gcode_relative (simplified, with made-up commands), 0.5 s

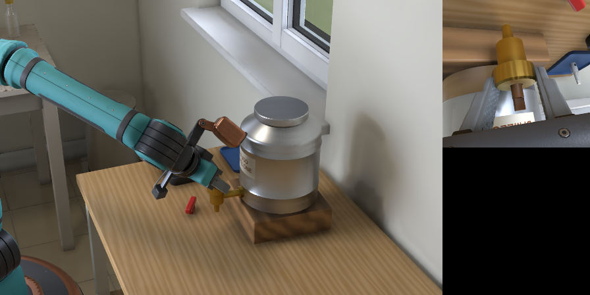R 679 -127 967, 45 52 -72, -75 66 1, 42. Camera 766 -1520 1843, -5 87 -49, 100 5 -1

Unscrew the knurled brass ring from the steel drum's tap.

G91 G1 X-1.5 Y-0.1 Z0.3 A0.1 B-0.1 C0.2 S60.0
